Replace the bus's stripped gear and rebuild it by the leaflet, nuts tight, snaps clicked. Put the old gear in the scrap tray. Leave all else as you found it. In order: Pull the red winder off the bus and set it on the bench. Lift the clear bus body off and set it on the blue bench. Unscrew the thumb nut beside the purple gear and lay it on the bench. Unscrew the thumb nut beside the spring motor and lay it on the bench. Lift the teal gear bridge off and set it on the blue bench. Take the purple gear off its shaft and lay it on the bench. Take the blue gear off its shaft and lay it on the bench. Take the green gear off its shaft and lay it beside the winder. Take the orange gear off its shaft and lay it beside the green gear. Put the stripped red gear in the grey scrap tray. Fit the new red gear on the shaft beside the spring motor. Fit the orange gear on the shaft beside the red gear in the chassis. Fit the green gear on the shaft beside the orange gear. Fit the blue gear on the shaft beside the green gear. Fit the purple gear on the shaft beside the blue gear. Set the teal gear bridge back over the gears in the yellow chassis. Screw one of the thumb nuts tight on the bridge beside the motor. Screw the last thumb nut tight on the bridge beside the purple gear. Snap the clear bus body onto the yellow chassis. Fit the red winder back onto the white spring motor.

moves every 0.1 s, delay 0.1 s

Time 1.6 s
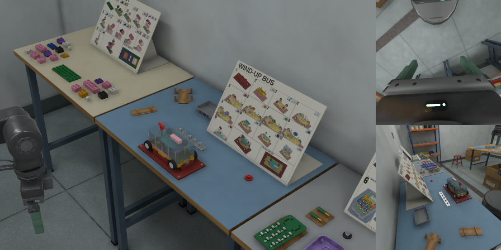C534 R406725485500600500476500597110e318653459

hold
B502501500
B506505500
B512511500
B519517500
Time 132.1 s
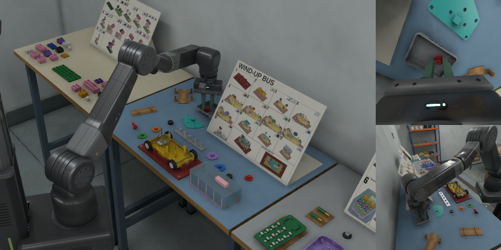C534 R515787705500600500402500520021e452698643

R495468495500498500500
R490466492500497500505
R481474485500495500500
R473485478500493500500
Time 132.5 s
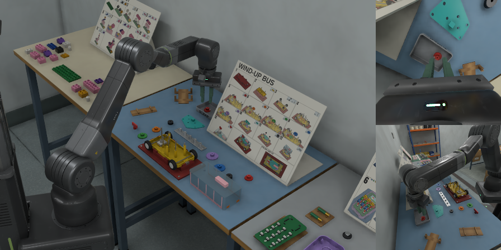C534 R513776703500600500402500518021e450692640

R468493472500491500500
R466496468500489500500
R470498461500487500500
R479499453500486500500
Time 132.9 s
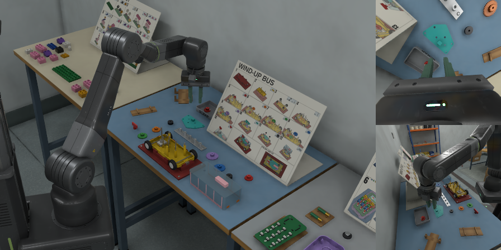C534 R501772692500600500400500505026e441679630

R499499448500485500500
R517499448499486500500
R529500447499486501500
R533500447500486500500
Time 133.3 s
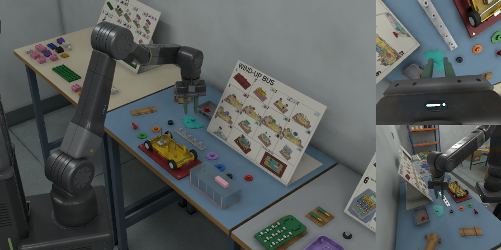C534 R499772672501600501401501484026e437670618

R534499446500486500500
R534498446499486500500
R534499446499486500500
R534500446500486499500
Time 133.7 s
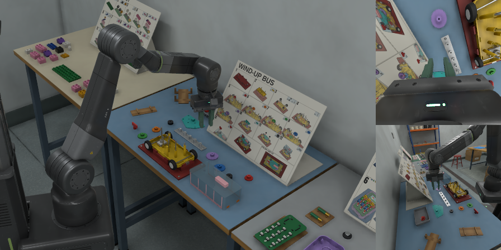C534 R514772649500600500407500464026e444668609

R534499446500486499500
R534499446500486499500
R534499447499486500500
R534500448499486500500
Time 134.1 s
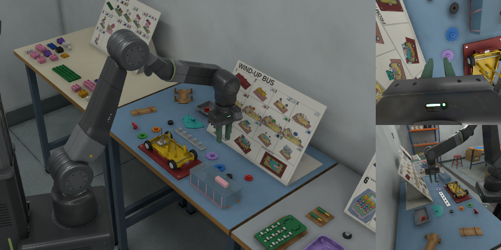C534 R529772627500600501417501445026e452669600

R531500453500488499500
R526501458500489499500
R521507465499491500500
R518514471499492500500
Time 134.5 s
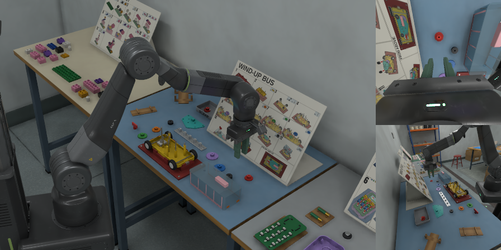C534 R543773607500600501428500430026e461673593

R512519482500495499500
R505519491500498499500
R500512498
R499504500
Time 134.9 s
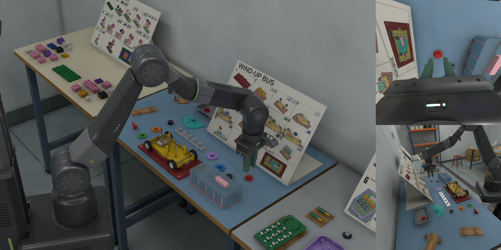C534 R548780598500600500434500425026e467677591

R499500500
hold
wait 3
R499500501
hold
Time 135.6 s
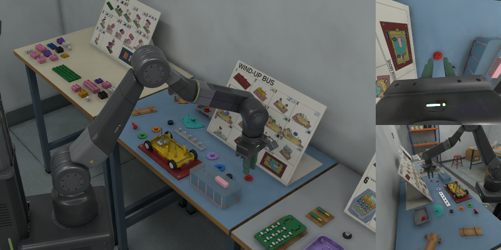C534 R548781598500600500434500425026e468677591

hold
hold
R500506500
R501514501
R501516501
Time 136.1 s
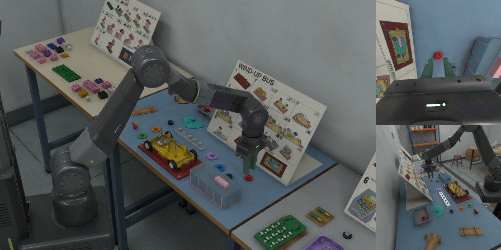C534 R548782598500600500434500425026e468678591

R500512500
R499506500
R499503500
hold
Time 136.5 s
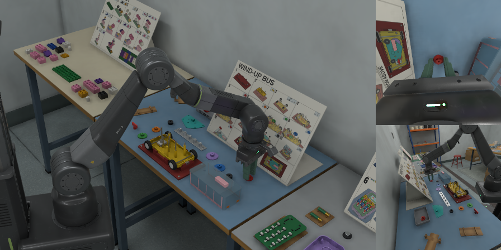C534 R549788599500600500434500425026e471680592

hold
R499499500500500500474
hold
hold
hold
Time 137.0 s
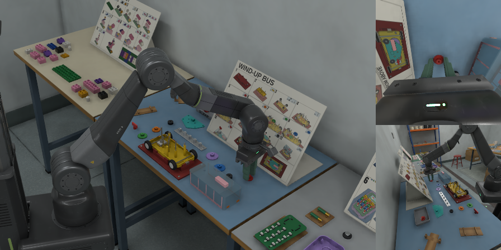C534 R549788599500600500434500425020e471680592

hold
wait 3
R499490499
R499478499
R499461500
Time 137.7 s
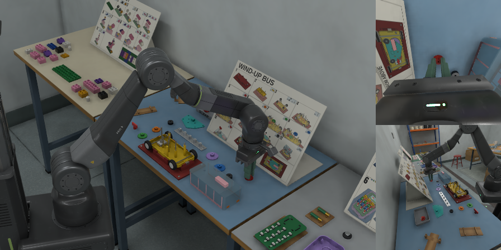C534 R549787599500600500434500425012e470679592

R499448501
R495443502
R488447505
R475460511
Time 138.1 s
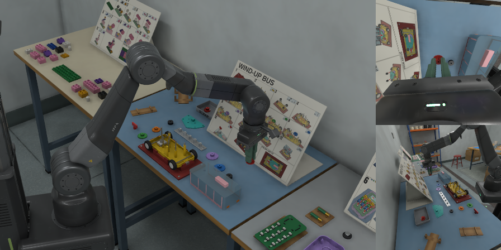C534 R548767599500600500434500425012e463673590

R462473518
R452487522
R447495524
R444499525
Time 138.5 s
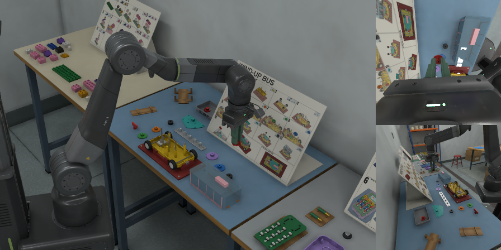C534 R534755606501600500434500425012e448665590

R443499526
R443500526
R444500525
R444499525
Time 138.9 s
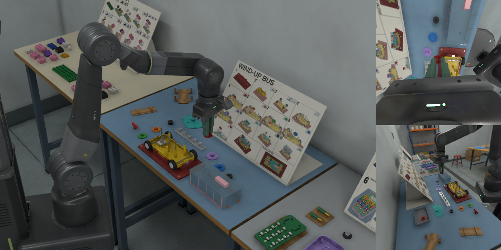C534 R510755617501600500434500425012e430658588

R444499525
R446499524
R450501523
R460505518
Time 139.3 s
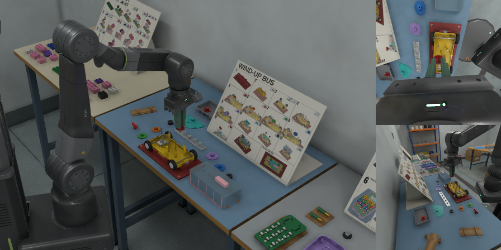C534 R486755627501600500434500425012e416654584

R472512513
R485521507
R494527503
R499523501
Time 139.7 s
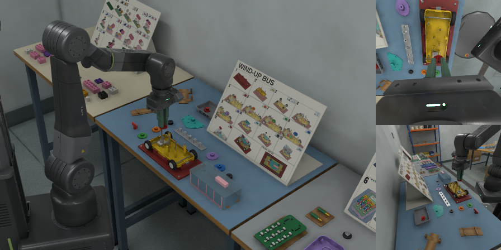C534 R473760633500600500434500425012e412654583

R500516500
R500507499
R500502499
hold
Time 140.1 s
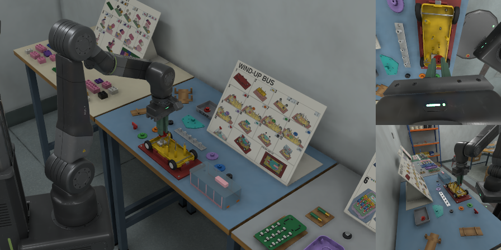C534 R473768633500600500434500425012e414655587

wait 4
R500500499
hold
hold
hold
R500501500
R500503500
R500504500
R500504499
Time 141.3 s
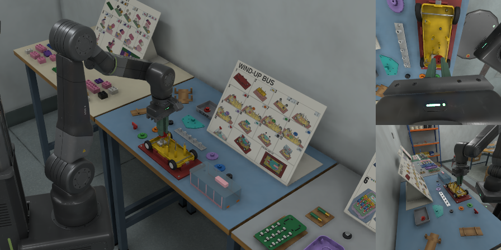C534 R473768633500600500434500425012e415655587

R500505499
R500505500
R500505500
R500505499
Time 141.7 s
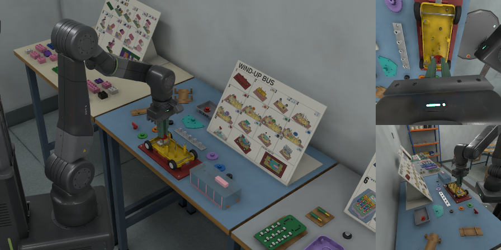C534 R473771633500600500434500425012e416655588

R500505499
R500505499
R499506499
R500506500
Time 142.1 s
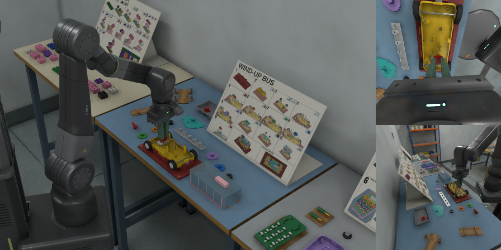C534 R473773633500600500434500425012e417655589

R500505500
R500505500
R500505499
R500505499
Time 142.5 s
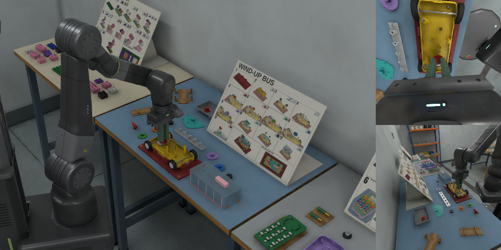C534 R473775633500600500434500425012e418656591

R500506499
R500506500
R500505500
R500503500
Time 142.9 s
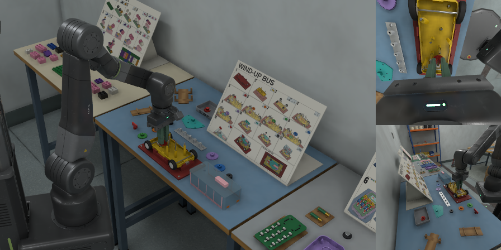C534 R473778633500600500434500425012e419656592

R500502499
R500502499
R500501499500500500510
R500501500
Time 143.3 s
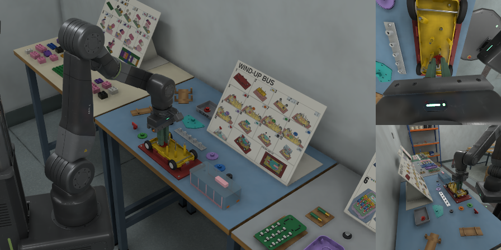C534 R473779633500600500434500425012e420656593

hold
hold
R500499499
hold
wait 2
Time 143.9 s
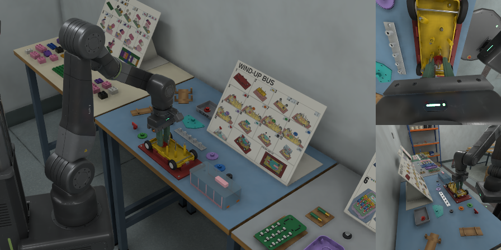C534 R473779633500600500434500425022e420657593

R500490499
R500478499
R499464499
R499455501500500500504
R498459508
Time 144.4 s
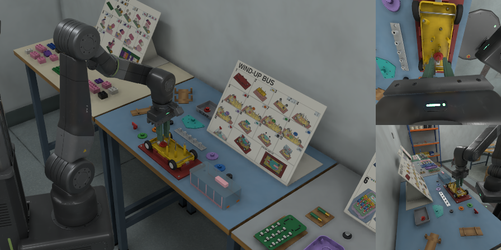C534 R473771633500600500434500425022e416655588

R496471518500501500500
R492485532500502500500
R490495543500502500500
R488500552500503500500
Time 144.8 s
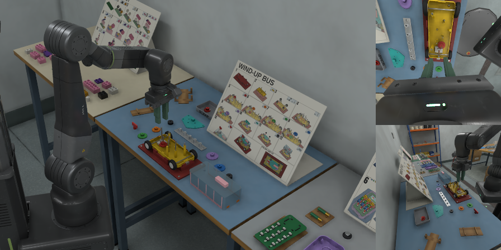C534 R471757641500600500433500426026e412654585

R488503555500503500500
R488514550501503501500
R490528541501502501500
R494541525
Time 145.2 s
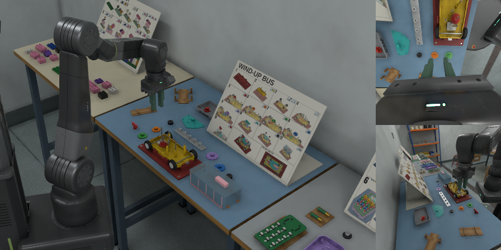C534 R466760663500600500430500429026e416657599

R498548511501501500500
R500541501
R500528499
R500513499
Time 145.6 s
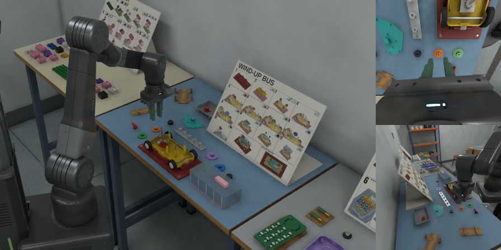C534 R465778670500600500429500430026e420662612

hold
R499500498
hold
hold
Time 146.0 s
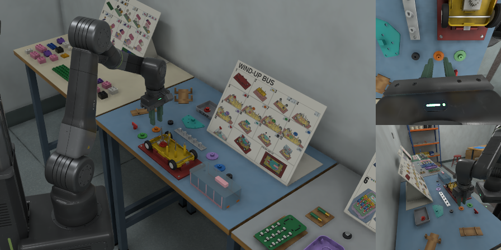C534 R465781670500600500429500430026e421663613

hold
R500507499
R499515499
R499516499
R499512499
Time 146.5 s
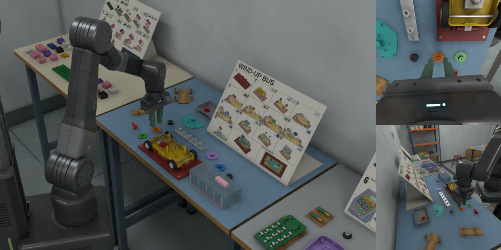C534 R464785670500600500429500430026e422664615

R500507499
R500503499
hold
hold
